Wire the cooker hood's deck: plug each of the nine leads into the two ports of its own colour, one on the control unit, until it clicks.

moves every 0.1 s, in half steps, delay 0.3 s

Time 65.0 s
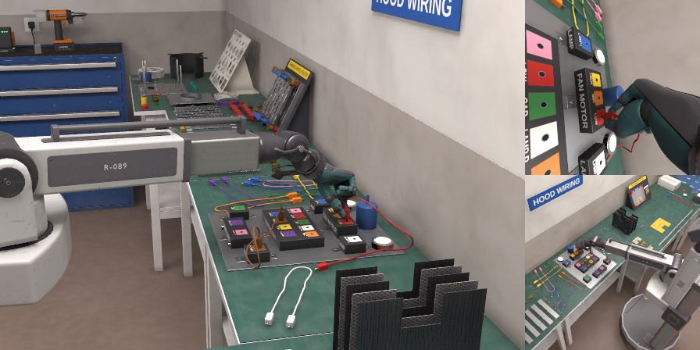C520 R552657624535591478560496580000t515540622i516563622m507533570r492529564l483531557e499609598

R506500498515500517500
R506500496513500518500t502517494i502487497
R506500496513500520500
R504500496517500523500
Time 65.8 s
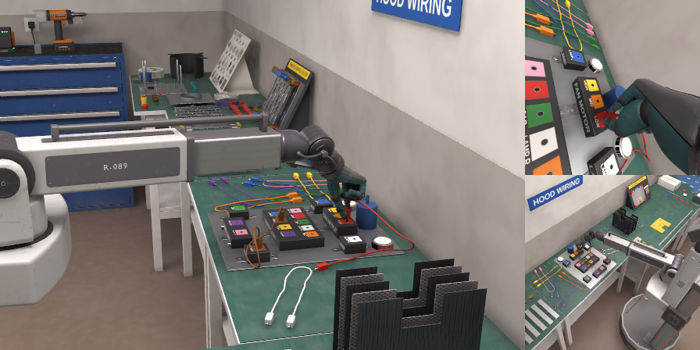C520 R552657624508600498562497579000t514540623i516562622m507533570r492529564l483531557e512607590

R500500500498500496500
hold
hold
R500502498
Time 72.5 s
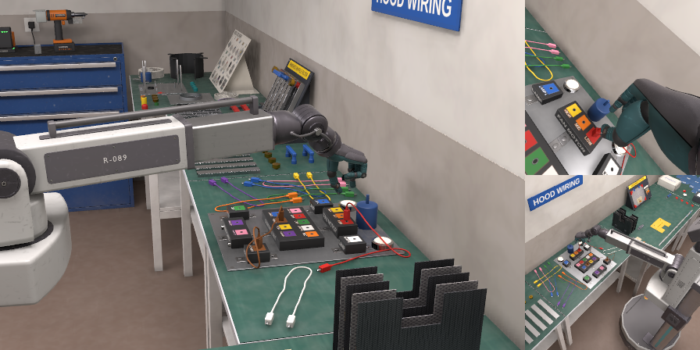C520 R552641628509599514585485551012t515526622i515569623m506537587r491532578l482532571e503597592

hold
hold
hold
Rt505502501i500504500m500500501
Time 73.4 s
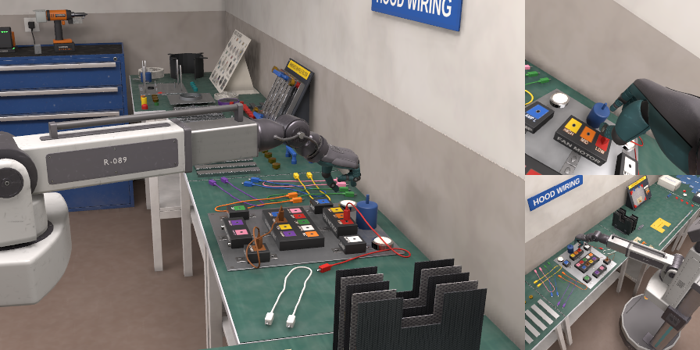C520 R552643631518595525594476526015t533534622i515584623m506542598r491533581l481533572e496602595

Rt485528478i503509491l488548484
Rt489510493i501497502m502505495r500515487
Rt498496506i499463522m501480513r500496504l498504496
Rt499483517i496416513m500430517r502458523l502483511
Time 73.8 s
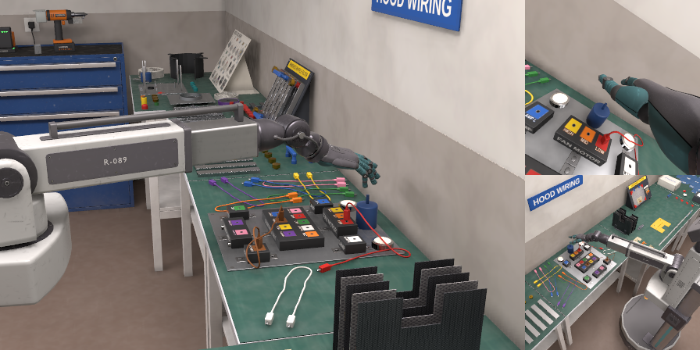C520 R552643631518595525594476526026t564598577i526638595m503640607r483632602l462606595e496602595

Rt490472523i494405480m501398486r506409509l511443514
Rt478470519i494434459m501414458r508401469l519422489
Rt481480511i497473466m501456454r507433450l517436467
Rt487490504i499495490l513469465
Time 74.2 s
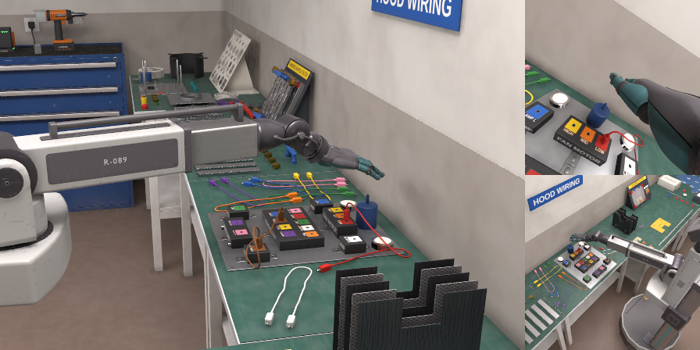C520 R552643631518595525594476526000t557597583i525599616m504616620r483626606l460611590e496602595

Rt497496501i500498494m500497491l506493481
Rt499497501i500499496m500499497r500499497
R502514498r500500499l501500497
R500540500t499498500m500500499
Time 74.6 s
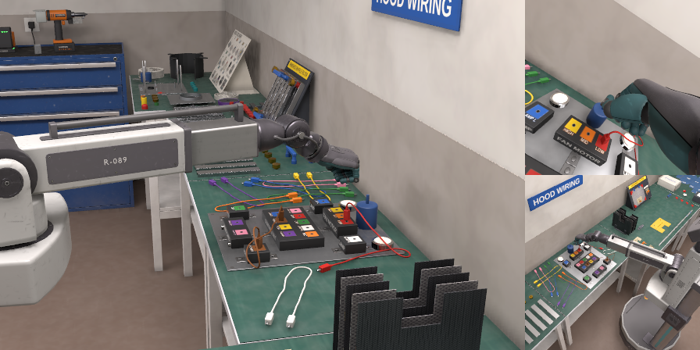C520 R552643631518595525594476526000t535568601i519532578m505530576r491526570l480529569e496602595

R500560502t500499500l502500499
R500570500t499500500
R502566498
R502550498t498500500
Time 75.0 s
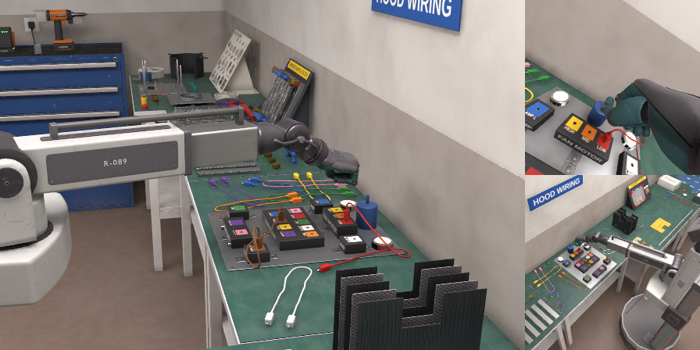C520 R552648631518595525594476526000t536565602i519532574m505529574r492526568l480529565e496608596

R502534498
R500524498
R500520498
R502522496
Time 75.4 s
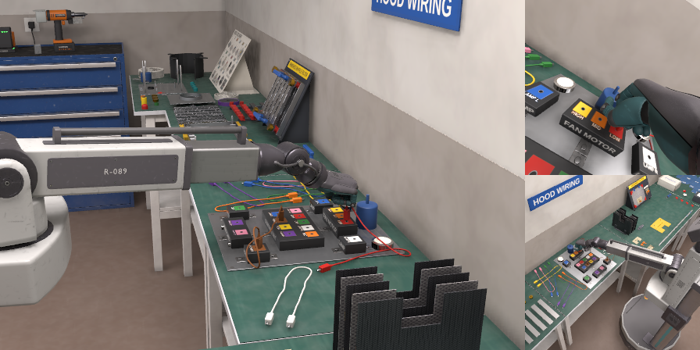C520 R552660631518595525594476526000t536565602i519532574m505529574r492526568l481529565e496617596

R504528496
R504530498
R502528500m500500504l501500500
R502530502r500500503
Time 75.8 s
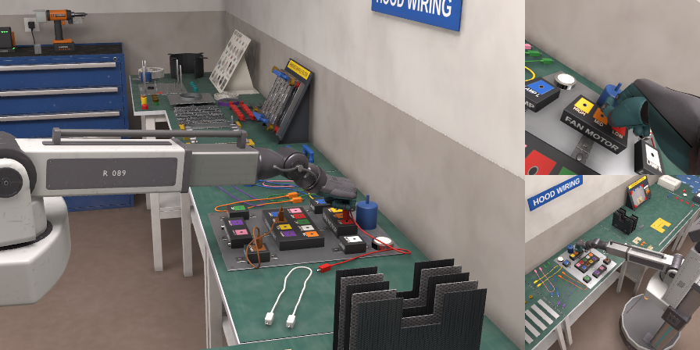C520 R552662630518595524593475526000t536565601i519532574m506529571r492526568l481529565e496619596

R502530502m500501506r500500503
R502530502504500504500
R502528502m499501507r500500505
Rm498501507
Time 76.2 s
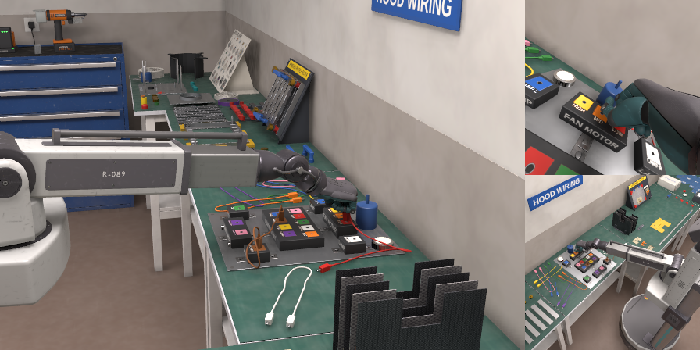C520 R552663630519595523593475526000t536565601i519532574m506529570r492526565l481528564e496619596

Rm498501508
Rr500500506
Rm499501509
Rm499501509
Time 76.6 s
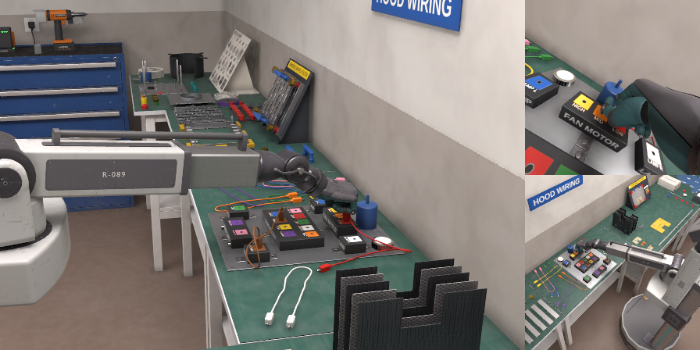C520 R552664630518595523593476526000t536565601i519532575m506529571r492527565l481528564e497619596

R500526502m499501509r500499506
R500522502
R500524500m500500505
R502524498
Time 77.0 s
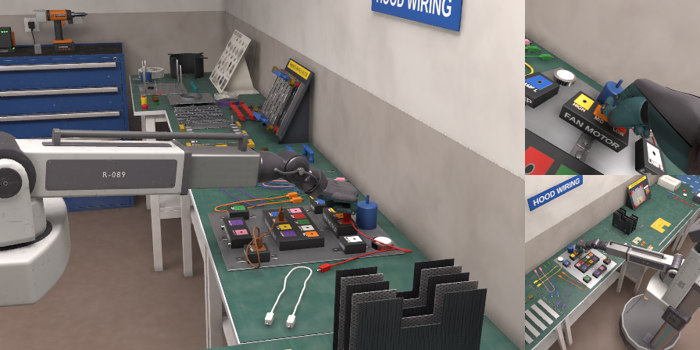C520 R552664630518596523593476526000t536565601i519532575m505530575r492527569l481529564e497620596

Rm500499504r499499501
R500524496r499499500
Rm500499503
R498524498r500499499
hold
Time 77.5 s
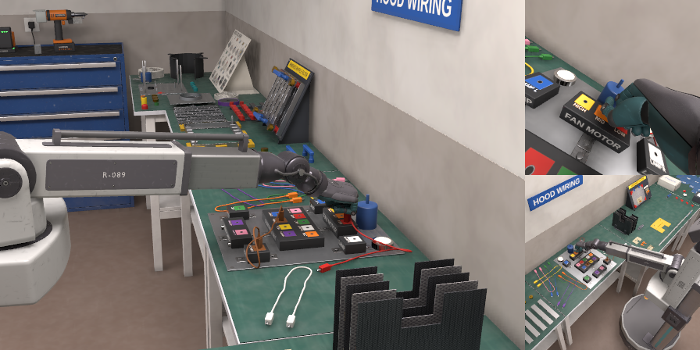C520 R552664631518595523593476526000t536565601i519532575m505530575r491526571l481529564e497620596

Rr500499499
Rm501499502r500499498
hold
Rm500498502
Rm500498502r500499498
R498522498
R498508498
R498492498r500500498
R498474498
R498458498m499498500
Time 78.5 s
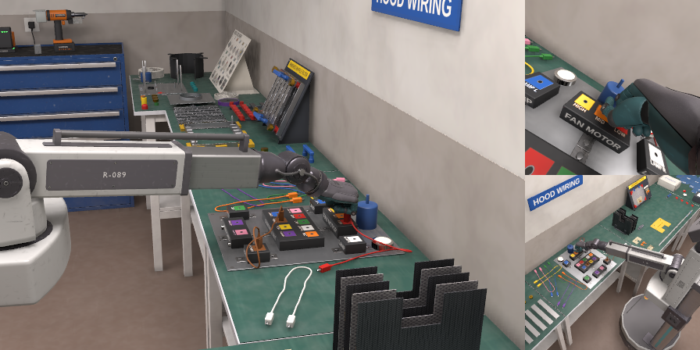C520 R552664631518596523593476527000t536565601i519532575m506529575r492526569l481528563e497620596

R500444496m499499500
R502438498m500501497r500500499
R502442498
R500450498
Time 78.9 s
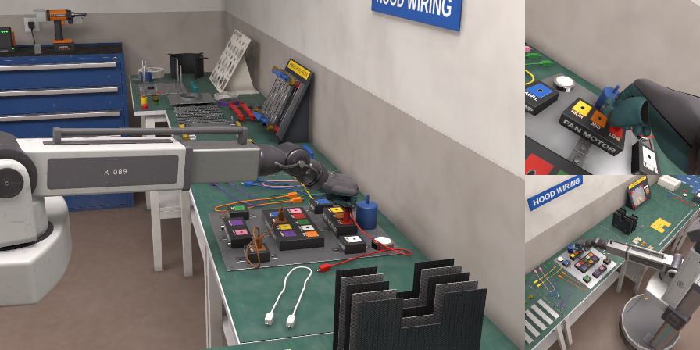C520 R552656630517595525594476526000t536565601i519532575m505527577r492526569l481528563e496613595

R500470498
hold
Rt499500500
Ri500501500
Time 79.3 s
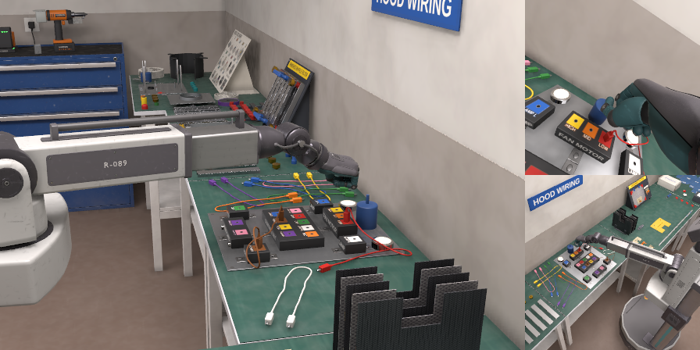C520 R552646630517595525594476526000t536565601i519532575m506528574r492526569l481528564e496604595

Rt499500499
hold
Rt499499500i500500501
Rt499493506i501502514m500501500r499500500
Rt497474516i502517536m500502504r500501501
R502500498t488447522i502547546m501505508r500501502l501501502
Rt484441515i499565530m501504508r500503506l501502504
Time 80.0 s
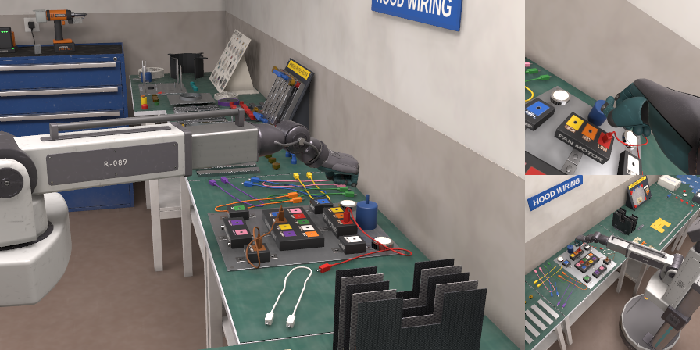C520 R552646631517595525594476526000t536565601i518532576m506529574r492526569l481528564e496604595

Rt484449504i496552508m500504507
Rt489471498i495529496m500504506l500503505
Rm500503504r500501502
Rr500501502l501501502
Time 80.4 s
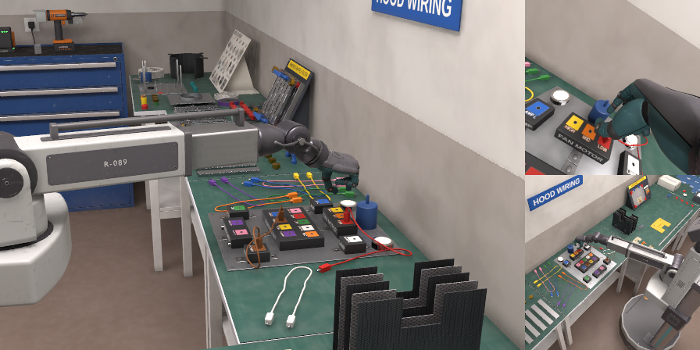C520 R552646630517595525594476526034t523510624i519585623m506533582r492528573l482530566e496604595

R502498498t499504501i500498501r499502502l501501501
R500482492500496500500t500508501i500495502l501501501
R499468482498490500500t500511500i500492502
R497466468494472502500t500512500i500491502
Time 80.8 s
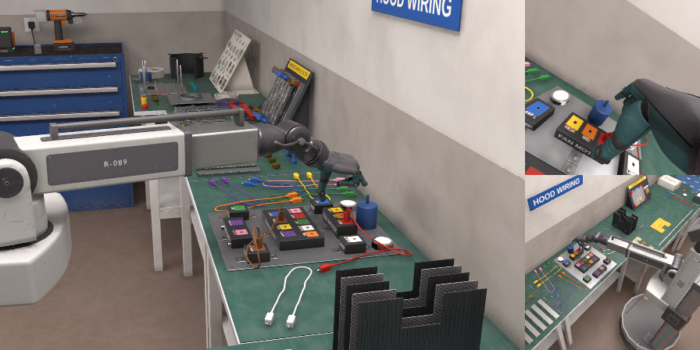C520 R552646630517595525594476526064t515490621i515603619m506536587r492530577l481532570e496604595

R496474460492456504500t500511500i500490502
R496482452492448502500t500511500i500494501
R494488448490446500500t500509500i500494501
R492494444490444500500t500507500i500493501
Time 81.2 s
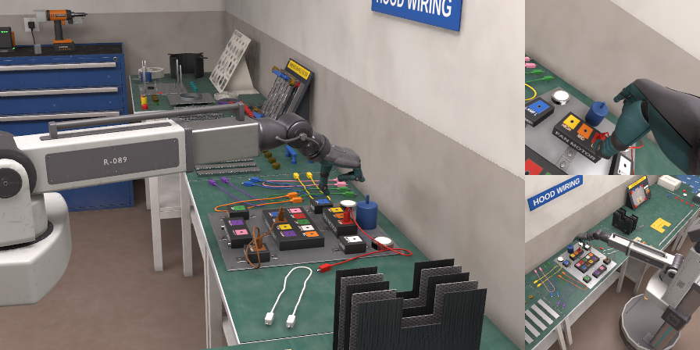C520 R551641627514596524591477535049t515502622i515594621m506536587r491531578l481532571e498599590

R492496442492444500500t500505500i500491501
R492500442492446500500t500504500i500490500
R492504440490446498500t500504500i500489500
R492506438490446496500t500505500i500490500
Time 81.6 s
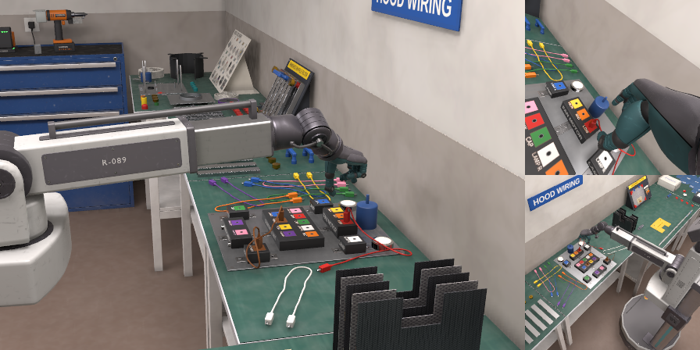C520 R549638615504598520567482572031t515514622i515584623m506536587r491531578l481532571e509595572

R490508438490446496500t500506500i500496500
R490512438492446494500t500506500i500497500
R490518438492448490500t500496500i500497500
R487522436491450484500t501504498i501489498m500499498r500499498l501500499
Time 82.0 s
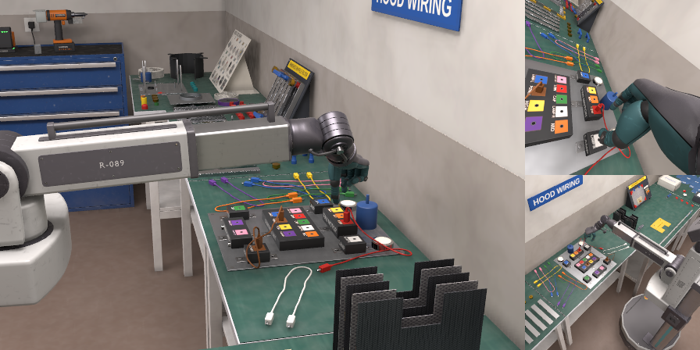C520 R547639604500599515538486592021t515519622i516572623m506536587r491531578l481532571e515594564

R485526437489452482500t500501500i500499500m499500500r501500500l501500500
R488528442490450488500t500503500i500499500m499500500
R490528452492448496500t501511497i501491498m500499498r500500498l501500499
R494530456492446502500t502522493i503478494m501498496r500499496l501499496
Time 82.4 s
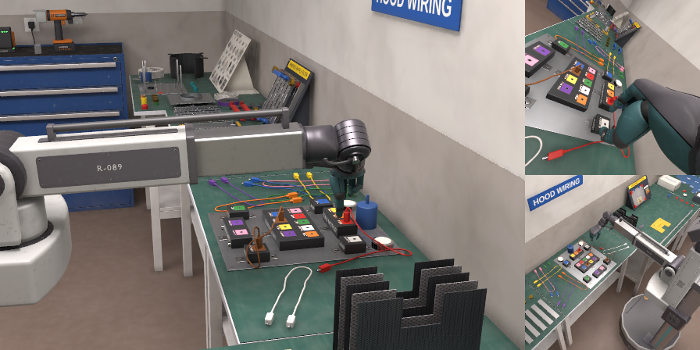C520 R545642591504599510499490600015t515521622i516566623m506536587r491531578l481532570e521595554

R494534460492446504500t499500501i499506501m501500501r499500500l500500501
R495542464494448500500
R493550468496452496500l500501502
R495550480498468496500l501501501
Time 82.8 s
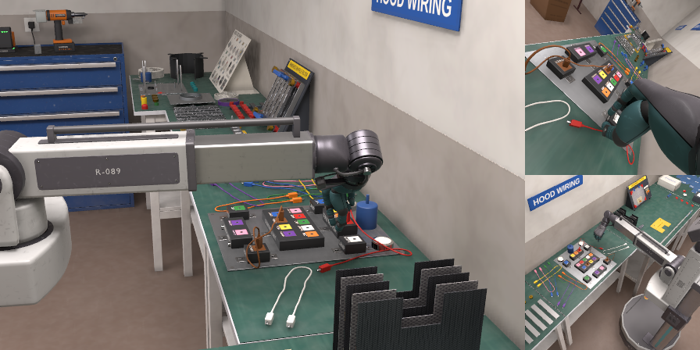C520 R542649579506600506457497590000t517537618i518552620m506535584r492531576l482532568e530600549

R498544492500484498500i500501500
R498536500
R500524504
R500514504498500500500
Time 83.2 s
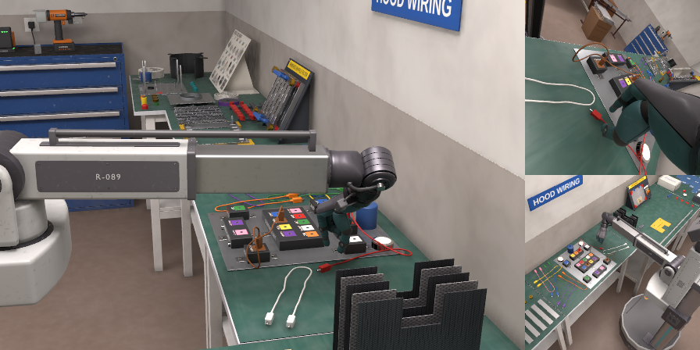C520 R541657574507600506434500575011t515527622i515569623m507536587r491531578l482532570e533606549

hold
hold
hold
hold
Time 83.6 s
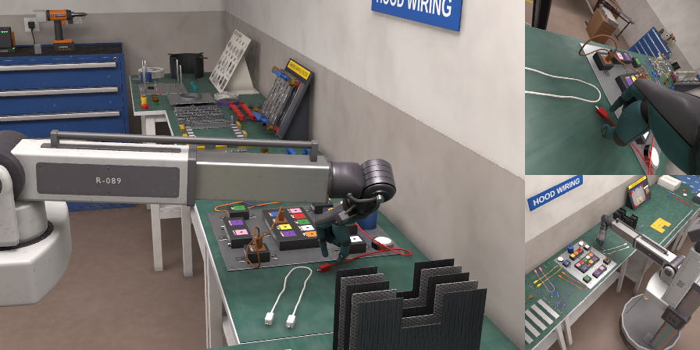C520 R540663574507600506432500573012t515526622i515569623m507536587r491532578l482533570e534611551

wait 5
R500500500
hold
hold
hold
R492510506500512500500t501503500i500499500
R484522513500522500500t501508498i501494499m500500498r500499498l501500499
R484524513500520500500t500502500i500499500m500501500r500500499l500500501
R492522508502514500500t500499500
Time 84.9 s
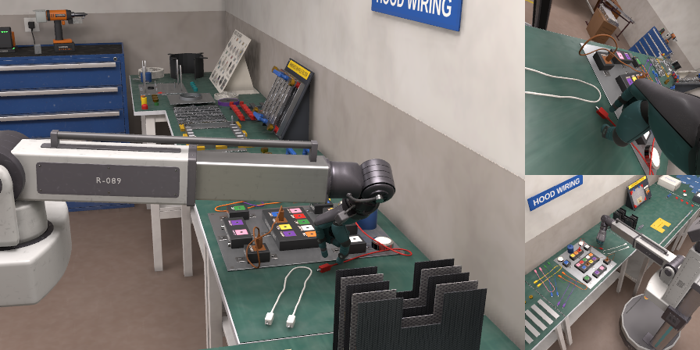C520 R540663574507600506432500573012t515526622i515569623m507536587r491532578l482533570e533611551

R498518506
R500516504500502500500
R500512504i500499500
R502510502l501500500
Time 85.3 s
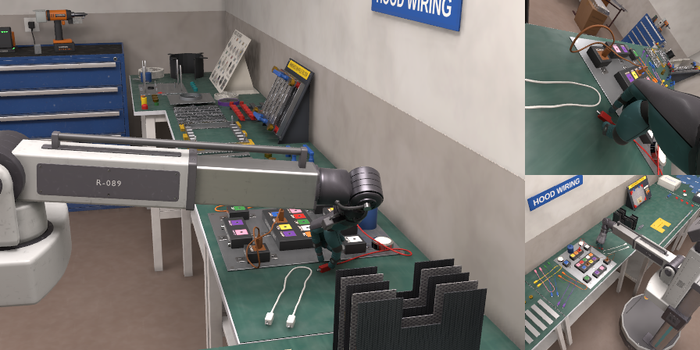C520 R537668577507600505443500582008t515529622i515567623m507537587r491532578l481532570e528616551

R502506500
hold
hold
R502502500t500502500i500496499
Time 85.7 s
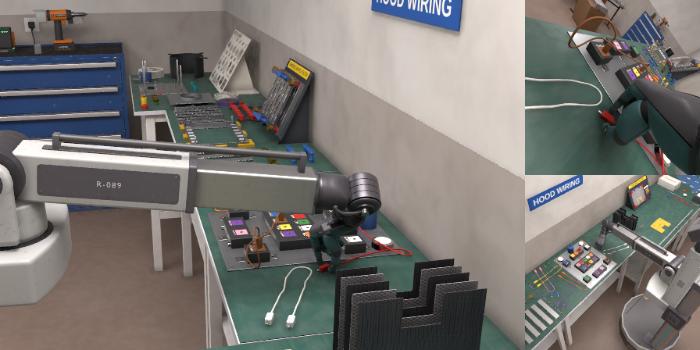C520 R537671578507600505443500583009t515528622i515567623m507537587r491532578l481532570e528617551

R502498498t500504500i501494499
Ri501497500
Rt500504500i500501500
Rt500503500
Rt500503501i500498500
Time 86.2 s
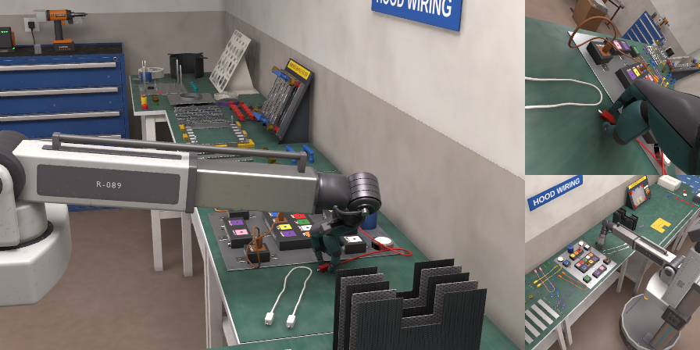C520 R538670578508600505443500582004t515531622i516562622m507537587r491532578l482532570e528617551

Rt500504500i501496499
Rt500504500i501495499
Rt500502500i499500500
Rt500504499i500498500m500499499r500499498l501500499
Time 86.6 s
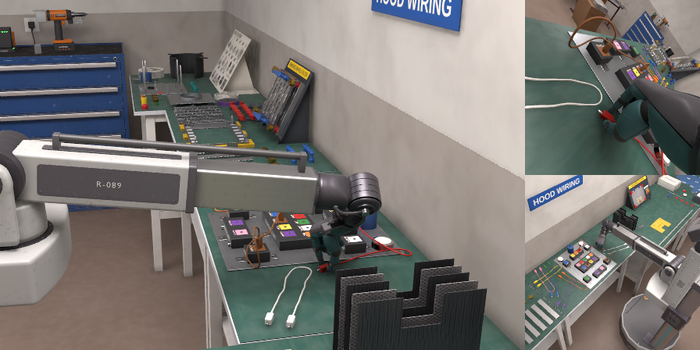C520 R538670578507600505443500582000t515535622i516562622m507537587r491532578l482532570e528617551

Rt500504498m500498496r500499496l501500497
R500500500t500504498i501495499l501499496
R500500500500502500500t500504499m500498496r500499496l501499496
R500498500500516500500m500499496r500499496
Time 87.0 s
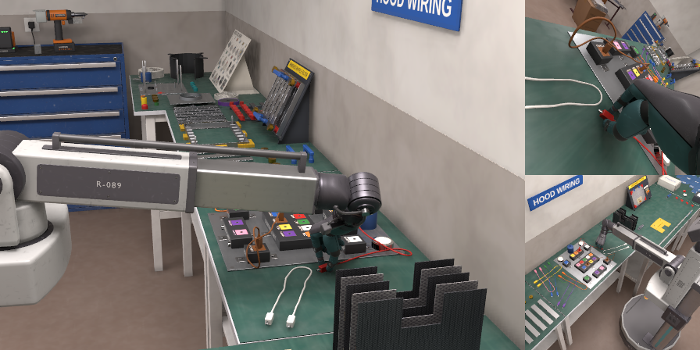C520 R538670578507600505443500582000t515536622i516562622m507536586r491531577l482532569e528617551

R500498498500530500500m500499496r500499496l501500498
R500498498500536500500
R500500500502536500500
R500500500502536500500
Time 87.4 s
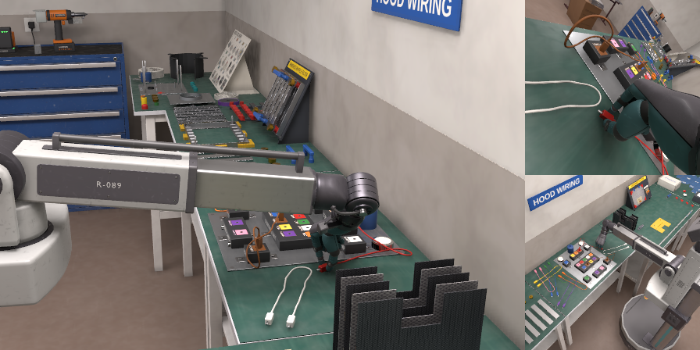C520 R537670578508600504453500588000t515536622i516561622m507534580r491530572l482531564e525617550

R500500500500536502500
R502500500498530506500
R504500500498522512500
R504500500499518514500
